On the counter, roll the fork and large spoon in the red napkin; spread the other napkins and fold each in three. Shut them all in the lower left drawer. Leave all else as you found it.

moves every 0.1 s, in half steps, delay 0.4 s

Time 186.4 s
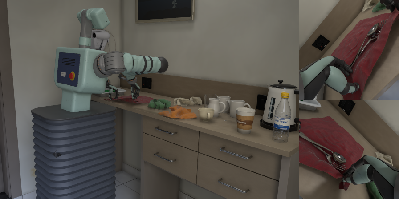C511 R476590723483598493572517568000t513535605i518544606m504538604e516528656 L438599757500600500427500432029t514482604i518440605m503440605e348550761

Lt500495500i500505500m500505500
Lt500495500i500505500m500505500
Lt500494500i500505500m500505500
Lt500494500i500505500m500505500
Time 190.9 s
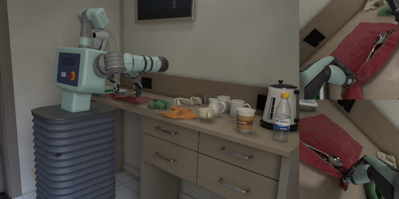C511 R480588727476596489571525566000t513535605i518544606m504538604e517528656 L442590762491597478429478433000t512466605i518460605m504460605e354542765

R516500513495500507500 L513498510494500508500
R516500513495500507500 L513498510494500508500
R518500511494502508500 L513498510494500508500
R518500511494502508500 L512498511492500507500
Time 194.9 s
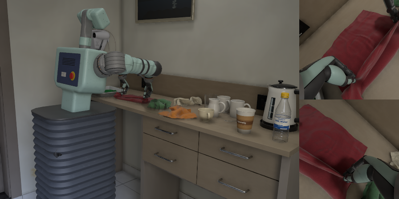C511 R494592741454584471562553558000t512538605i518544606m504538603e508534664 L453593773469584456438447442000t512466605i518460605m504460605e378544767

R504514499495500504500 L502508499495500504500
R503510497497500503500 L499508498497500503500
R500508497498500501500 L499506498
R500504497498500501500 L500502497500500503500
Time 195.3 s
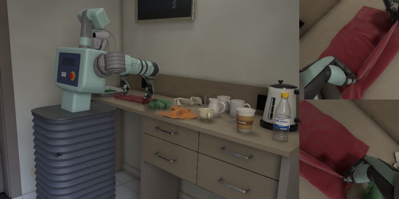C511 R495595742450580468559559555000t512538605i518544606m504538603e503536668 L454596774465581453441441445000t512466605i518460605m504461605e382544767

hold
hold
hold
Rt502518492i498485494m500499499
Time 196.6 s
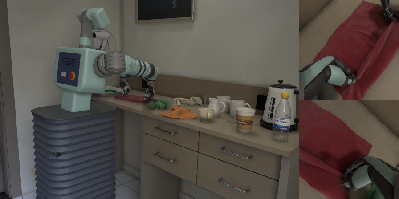C511 R496597743448578465558562554015t513523604i518553605m504548603e498538671 L454598774462579451442439446000t512466605i518460605m504461605e384545766

Rt500503500i500509502m500509503
Rt500507499i501502502m500503502
R503504497t501512497i501498501m500500501
R504500499t501514496i501496500m500499500
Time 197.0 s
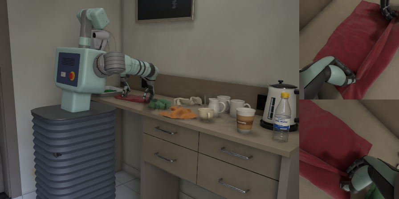C511 R496597743449579466558561554022t513521604i516559603m504553603e499537671 L454598774462579451442439446000t512466605i518460605m504461605e385545766

R507494502t500495501i501500502m500506502
R510486505m499508503
R508482506503500500500m499509502
R505480503503500497500m500504501
R504478502508500493500m500500499
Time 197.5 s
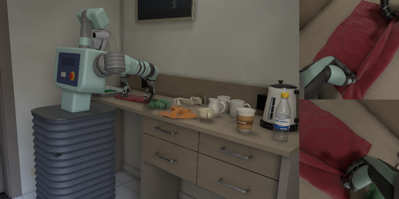C511 R497597743449578465558562554007t514533602i517556604m504550603e497537672 L454598774462578451442438446000t512466605i518460605m504461605e385545766

R500474500512502490500m500498500
R497474497516502488500
R497474497518502487500m500499500
R497476497514502488500
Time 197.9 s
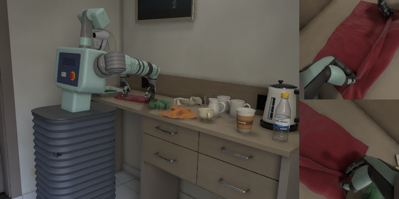C511 R499594745449579466558561554023t513523604i518557606m503559606e495535674 L454598774462578451442439446000t512466605i518460605m504461605e384545766

R497482497511502491500
R497488497509500495500
hold
R500496497500500500500
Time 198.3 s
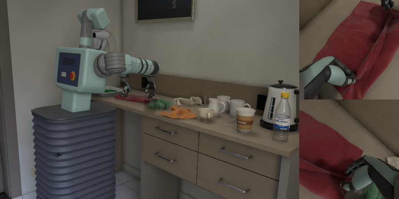C511 R499589746457588477565547560022t513522605i518557606m503557605e506532666 L454598774462578451442438446000t512466605i518460605m504461605e384545766

hold
hold
Rt500495500i500505500m500505500 Lt505470484i497518490m501507495
R499496496502500499500t500489500i500510500m500510500 Lt502492495i500499499m500491500
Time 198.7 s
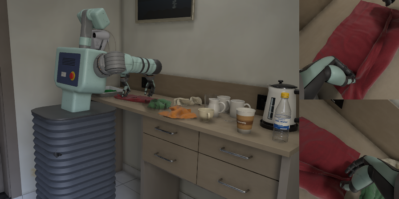C511 R499588747460590482566542562022t513522605i518557606m503557605e507532665 L454598774462578451442439446000t512466605i518460605m504461605e384545766

R496494495505500496500t500484500i500515500m500515500 Lt501519500i500476502m500471502
R493494495506498495500t500482500i500517500m500518500e506494492 Lt501528500i500472501m500469501
R493496495509498492500t500484500i500515500m500515500e509494492 L500496497t501532500i499474500m500470500
R492496497511498491500i500510499m500510500 L501500502t500518499i499477498m500474499
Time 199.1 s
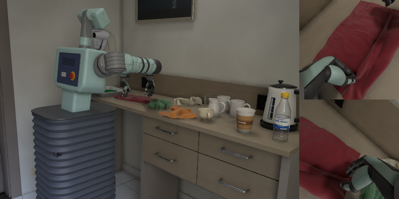C511 R499588747460590481566542562024t513522605i518558606m503558605e507532665 L454598774462578451442439446000t512466605i518460605m504460605e384545766

R493498498511498491500 L505502506t500507499i499479498m500476499
R492498499512498490500 L509500508i499480498m500477499
R490496498512498490500 L512496511i500482498m500479499
R489496496512498490500 L511492509499500498500i500484498m500481500
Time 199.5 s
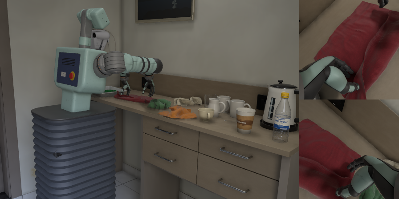C511 R497587746464592486567536565061t513503605i518576606m503576605e509531664 L454596774463579451442439446033t513487605i518441606m504443604e384545766

R489496496514498488500 L505486503505500493500i501488499m500485501
R488494495514498488500 L502480499511498485500i501492500m500490502
R486492493513498491500 L500476494514498480500i501503502m500496502
R486492493513498491500 L498472491516498478500i500510502m500508502
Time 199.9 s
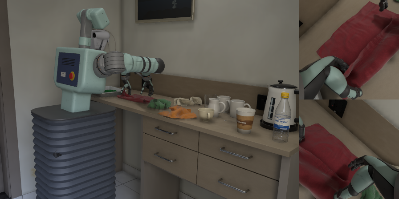C511 R496587746472596494569525568071t513498605i518581605m503581605e512530661 L456594776463579451442439446054t513494604i517427604m504427602e387544766

R489494494514498488500 L497472490516498478500i500511502m500513501
R489496494514498488500 L497478490517498480500m500512500
R489496494514498488500 L495486488518498482500
R489496494512498490500 L492490488518498482500m500503500
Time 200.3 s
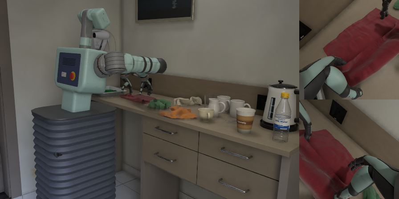C511 R494586746480598503569512571071t513497605i518581605m503581605e514530658 L458591776472586457437450441067t513494604i518416603m504413604e382543767

R490496495512498490500e500500500 L491494487518496482500i500501500
R488496495514498488500 L491494487518496482500
R488496495514498488500 L491494487518496482500
R489496494512498490500 L491494487520496483500
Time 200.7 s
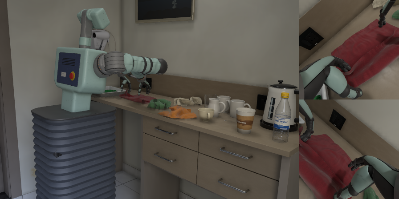C511 R491586746489598513569498573071t513497605i518581605m503581605e515531657 L457587775486594469431469435055t513494604i518427605m504426605e373543767

R489496494512498490500 L491494487520498483500
R490496495514498488500 L491496487520498483500
R489496496514498488500 L491496487520496483500
R489496494514498488500 L491494487518496482500
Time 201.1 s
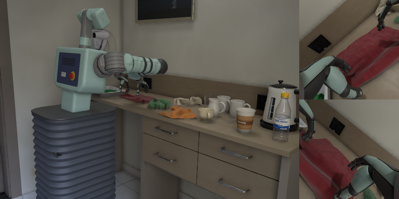C511 R489585745498597524566483573071t513497605i518581605m503581605e516532656 L456587773503599485430491429054t513494604i518428605m504427605e362545766

R489496494512498490500 L491496487518498482500
R488496495512498490500 L491496487520498483500
R488498495514498488500 L491496487520496483500
R489498494514498488500e496510501 L491498487520496480500
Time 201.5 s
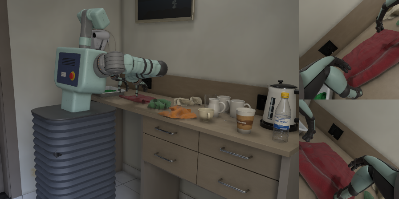C511 R487585745505594533564472572071t513497605i518581605m503581605e515534656 L454586771514599498432509428054t513494604i518428605m504427605e358547764

R490496495514498488500 L493498485520496480500
R489494496514498488500 L493496485520496483500
R489496494512498490500 L491496487520496483500
R492498494511498491500 L492496488518498484500
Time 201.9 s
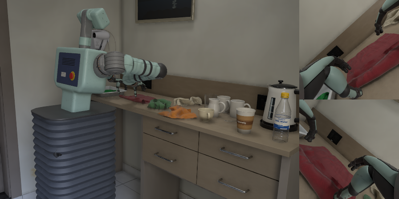C511 R485585745513590542559459569071t513497605i518581605m503581605e515538656 L453586769528595513436529429054t513494604i518428605m504427605e352552761

R493498495510498494500 L494498490515498487500
R495496497509498495500 L495498491512498490500
R495496497 L498498494508498493500
R497498497502500499500 L499496496505500496500
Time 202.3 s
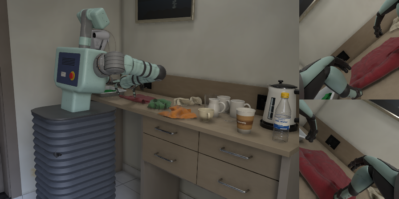C511 R483584744520583552554447565071t513497605i518581605m503581605e513541656 L451585767541586529444550433054t513494604i518428605m504427605e346561755

R500498497502500499500 L499498496503500497500
hold
hold
L500496497
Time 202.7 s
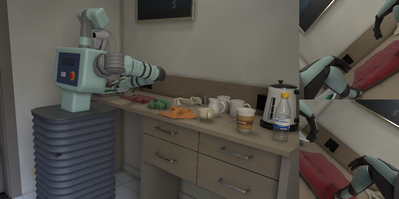C511 R481584744522580556551442563071t513497605i518581605m503581605e513543656 L451585766546581536449558437054t513494604i518428605m504427605e345564753

hold
R499498498500502500500 L504498499500502500500
R499502498500506500500 L508502501499506498500
R496506498501510502500 L513504502499510498500
R496506498503514500500e484520512 L515506503499514498500
R497508500503514500500 L517506504497516497500
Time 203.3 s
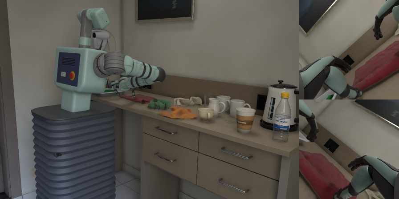C511 R481584744523580556551441563071t513497605i518581605m503581605e513543656 L451585766548580537449559438054t513494604i518428605m504427605e345564752

R496510501501514502500 L518506506497514497500
R497510500501514502500 L520508504499514498500
R497510497501514502500 L518508503499516498500
R497510497501510502500 L517506504497516497500
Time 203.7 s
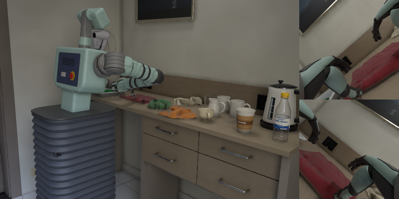C511 R481586744526579555556441559071t513497605i518581605m503581605e510546658 L453587767551580533445559441054t513494604i518428605m504427605e345562753

R499510498500506500500 L515508503497514497500
R499510498 L511512501499510498500
R500510497 L508514501
R499508496 L504512499500502500500
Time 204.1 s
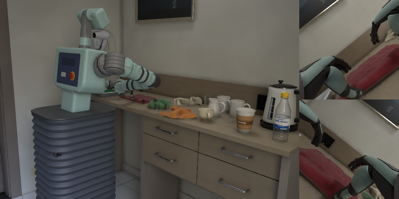C511 R480589745531579552563442551071t513497605i518581605m503581605e505554659 L458589768556579524439559447054t513494604i518428605m504427605e346560756

R499504496 L502508499
R500500497
hold
hold
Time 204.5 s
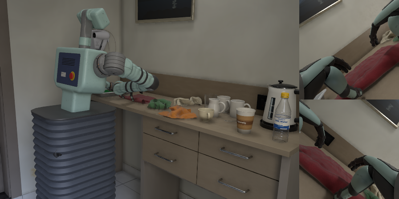C511 R480592745532579551564441550071t513497605i518581605m503581605e504555659 L461593769558579520437559450054t513494604i518428605m504427605e347561755

R500498497t500502500i500496500m500497500 L500498497t500496500i500503500m500503500
R500500497t500504500i500494500m500495500 L500500497t500494500i500505500m500505500
R500502497 L500500497i500505500
Rt500504500i500494500m500495500e498494504 L500500497t500495500i500505500m500505500
R499500498t500503500i500494500m500495500 L500502497t500496500i500505500m500505500
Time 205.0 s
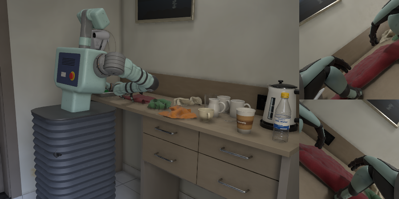C511 R480592745532579551564441550071t513497605i518581605m503581605e504555659 L461594769558579519436559450054t513494604i518428605m504427605e347561755

R499500498t500503500i500494500m500495500 Lt500496500i500505500m500505500
R500500497t500503500i500494500m500495500 L500500500t500496500i500505500m500505500
R502500499t500503500i500494500m500495500 L500502500t500496500i500505500m500505500
R502502499t500503500i500495500m500495500 Li500505500m500505500
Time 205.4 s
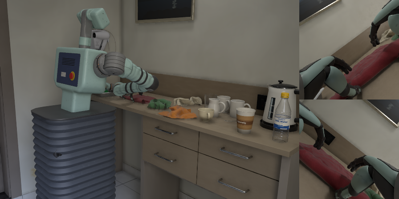C511 R480593745532579552563441550060t513502605i518574605m503575605e504555660 L461595769558579519436559450042t513488604i518433605m504433605e347562755

R500502497t500503500i500495500m500495500 L500500497t499497500i500505500m500505500
R500502497t500503500i500495500m500495500 L502502499t499497500i500505500m500505500
R502502499t499504500i500495500m500495500 L502502499t499497500i500505500m500505500
R502502499t499504500i500495500m500495500 L502502499t500497500i500505500m500505500
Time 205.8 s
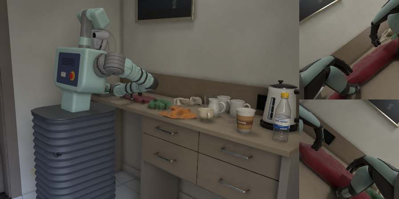C511 R481594745532579552564441550048t513506605i518566605m503568605e503555660 L461596769558579519436559450030t513483604i518440605m504440605e348563754

R502502499t499505500i500496500m500495500 L502502499t500497501i500505500m500505500
R502502499t500504500i500496500m500495500 L502502499t500498501i500505500m500505500
R500502497t500505500i500496500m500495500 L502502499t500498501i500505500m500505500
R500502497t500505500i500496500m500495500 Lt499497500i500506500m500505500
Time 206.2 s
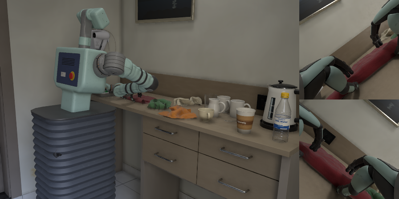C511 R481595745532579551564442550039t513511605i518561605m503563605e503555660 L461597769558579520436559450021t513479604i518445605m504445605e348563754

Rt500505500i500496500m500494500 Lt499497500i500506500m500505500
Rt499505500i500496500m500494500 Lt499496500i500506500m500505500
R502498499t499505500i500496500m500494500 Li500506499m500505500
Rt500506500i500495500m500494500 Lt500496500i500507498m500505500
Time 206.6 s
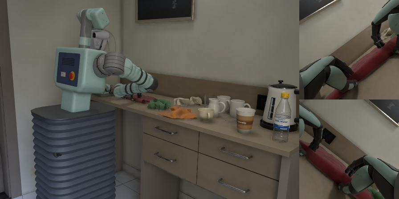C511 R481596745532579551564442550026t513517605i518555605m503557605e503556660 L461597769558579520436559450009t514473604i518452606m504451605e348564754

Rt500506500i500495500m500494500 Lt499500500i500507498m500506500
Rt500506500i500495500m500494500 Li500502500m500506500
Rt500506500i500495500m500494500 Lt500492498i499506498m500502498
Rt500506499i500495500m500494499 Lt501485495i498510496m500504496
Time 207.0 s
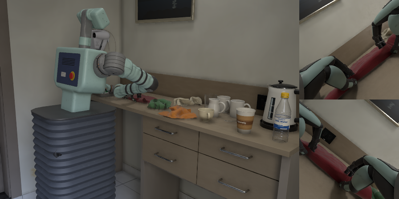C511 R481596745532579551564442550017t513522605i518552605m503551606e503556660 L461597770558579519436559450003t513471605i518456606m504456606e348564754

Rt500502500i500494500m500492499 Lt502479493i498513495m500506496
Rt500502499i500493499m500496498 Lm500506497
Ri499493498
Rt500509498i499496498m501495497
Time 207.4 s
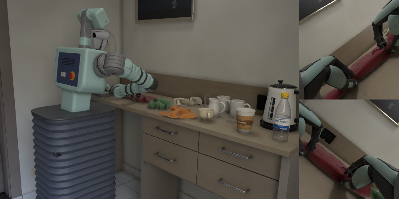C511 R481596745532579552564441550007t513526605i518546606m503546607e503556660 L461597770558579520436559450001t513472605i518458605m504459605e348564754

Rt501515496i499494497m501493497
Rt502520494i499492496m501491496
Rt502522493i499491496
Ri498490496m501491496 Lm501506497
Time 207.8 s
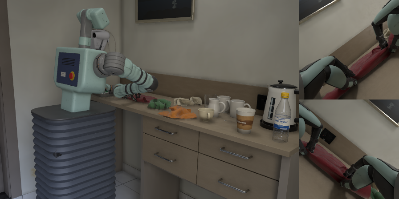C511 R481596745532579552563441550005t513524605i518541605m503544606e503556660 L461597769558579519436559450000t513472605i518459605m503459606e348564754

hold
hold
R500498497
hold
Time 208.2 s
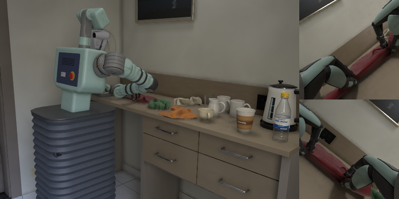C511 R481596745532579552564441550003t511527605i518542605m504543607e503556660 L461597769558579519436559450000t514471605i518459605m503459606e348564754

hold
hold
hold
hold
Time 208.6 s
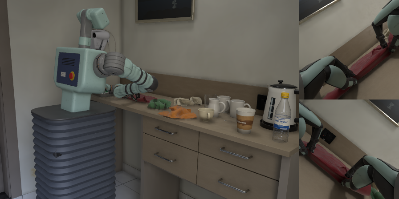C511 R481596745532579552563441550003t511527605i514542605m505543607e503556660 L461597769558579519437559450000t514471605i518459605m503459606e348564754

hold
hold
R502498499500500503500 L502498499498500501500
R502498499498500504500 L502498499498500504500
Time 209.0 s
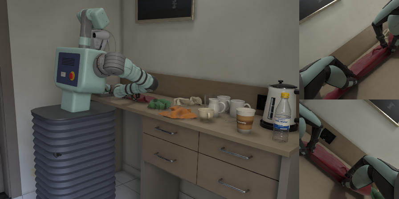C511 R481596745532579552564441550003t511527605i514542605m505543607e503556660 L461597769558579519437559450000t514471605i518459605m503459606e348564754

R502496499495500507500 L502496499495500507500
R502492499491500511500 L502492499491498511500
R502488499489498515500e511480504 L502488499489498515500e516456528
R502486499487498516500e513474502 L502486499487500519500t501480493
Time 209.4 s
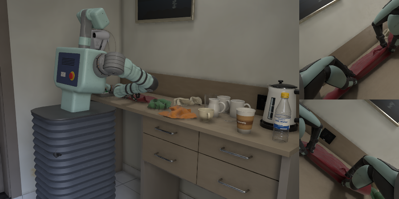C511 R481596745531580551564443551003t511527605i514542605m505543607e503556660 L461597769557580519436558450000t514471605i518459605m503459606e348563755

R502486499484498519500 L502486499486500520500t500483494i498510495
R502486499486498520500 L500486497484498519500t500488496i499507497m500503498
R502486499486500520500 L499484498484498519500t499488497
R503486500484500519500 L503484500484498519500t500487496
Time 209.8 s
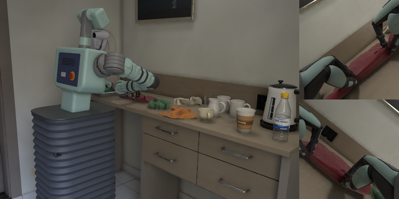C511 R481594745522587544569454555003t511527605i514542605m505543607e506552660 L461596769548587512431546445000t514471605i518459605m503460605e351554760

R506488500484498519500 L504488502483498520500t500487496i497508497m501504499
R507488502484498519500e510476502 L504490502484500522500t501486495i497510496m501504498
R507488502484498519500 L504490502486500520500t501485495m501505498
R507488502484498519500 L505488503484498519500t501484494i498511495
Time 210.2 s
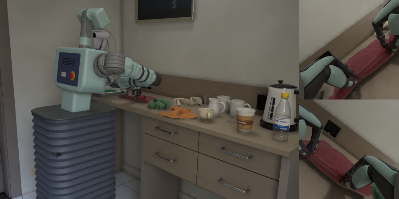C511 R481593745510593535574470560002t511527605i514542605m505542607e507549659 L461594769537593503426531440000t513470605i520459605m503460605e355547763

R507490502484498519500 L505490503483498520500t502483494i498512495
R507492502484498519500 L505492503483498520500t502481493i498513494m501506497
R507492505484500519500 L507492505484498519500t501480493
R507494505484500519500 L507496505484500519500
